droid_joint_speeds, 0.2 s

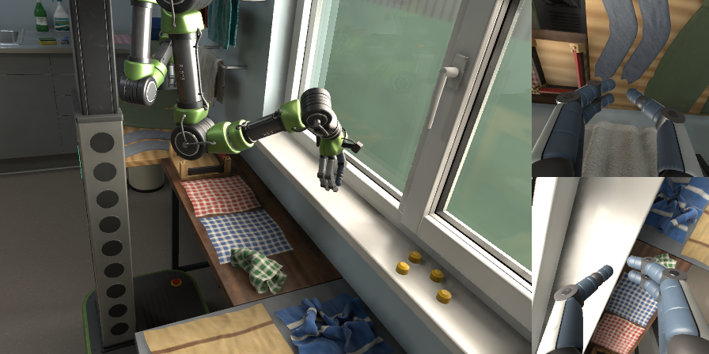R joints 42 0 122 35 -92 116, 433 -461 286, 14 -19 -97, -88 -47 -3, 20, tips 0 -19 145, 12 18 146, -12 18 147. L joints 53 -19 140 -23 -87 -149, 217 470 283, 0 0 -100, 0 100 0, 16, tips 0 18 146, 12 -15 146, -12 -15 146. Torso joints 768. Base. Camera -195 -1249 822, 41 78 -48, 90 -42 10

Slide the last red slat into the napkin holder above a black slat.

[0.45, 0.35, -0.36, 0.19, 0.06, -0.16, 0.84, 0.000, 0.000, 0.000, 0.000, 0.000, 0.000, 0.000, 0.000, 0.000, 0.00, 0.00, 0.00, 0.00, 0.00, 0.00, 0.88, 0.000, 0.000, 0.000, 0.000, 0.000, 0.000, 0.000, 0.000, 0.000, 0.000, 0.000, 0.000, 0.00]
